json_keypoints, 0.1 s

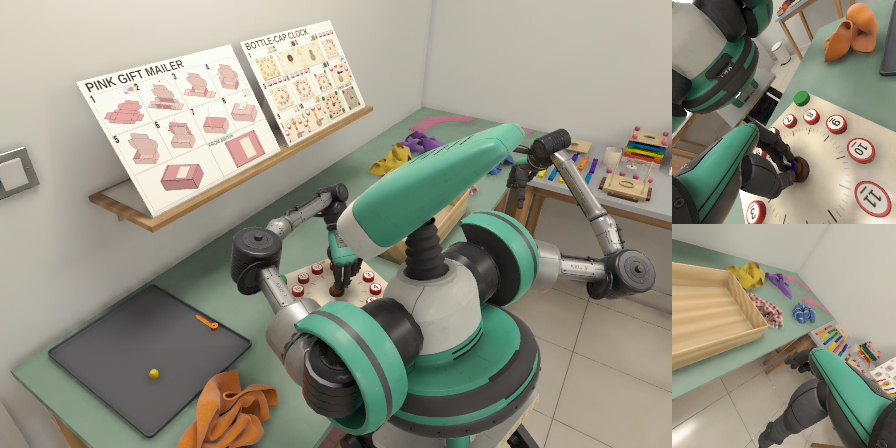R 223 -587 206, 1 2 -100, 65 -76 -1, 96, tips 15 -12 123, 21 106 124, 4 106 125, -13 107 122, -28 104 102. L 402 -84 67, 0 0 -100, 90 -43 0, 7, tips 15 -35 124, 25 -60 125, 6 -53 124, -10 -43 56, -22 -42 51. Base. Camera -239 528 824, 61 -57 -55, -68 -73 1
{"right": {"points": [222.3, -589.6, 326.2, 185.7, -543.3, 206.7, 261.2, -631.5, 205.8], "thumb": [15.0, -12.0, 123.1], "index": [21.1, 105.7, 124.2], "middle": [4.0, 106.3, 125.3], "ring": [-12.5, 106.7, 121.6], "little": [-28.1, 104.4, 102.2]}, "left": {"points": [402.1, -84.6, 186.5, 413.7, -90.0, 66.4, 389.6, -78.6, 66.6], "thumb": [14.8, -34.8, 124.2], "index": [24.7, -60.2, 125.4], "middle": [6.3, -52.6, 123.6], "ring": [-10.3, -42.8, 56.2], "little": [-21.9, -42.1, 51.0]}, "base": [0.0, 0.0, 0.000]}

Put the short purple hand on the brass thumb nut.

{"right": {"points": [222.2, -589.6, 326.4, 185.7, -543.4, 206.9, 261.1, -631.5, 206.0], "thumb": [14.9, -12.0, 123.1]}, "left": {"points": [402.1, -84.6, 186.6, 413.8, -90.0, 66.5, 389.7, -78.6, 66.6], "thumb": [14.8, -33.8, 124.2], "index": [24.7, -61.2, 125.4], "middle": [6.3, -52.2, 123.1], "ring": [-10.7, -42.4, 55.8], "little": [-21.5, -41.9, 51.1]}}
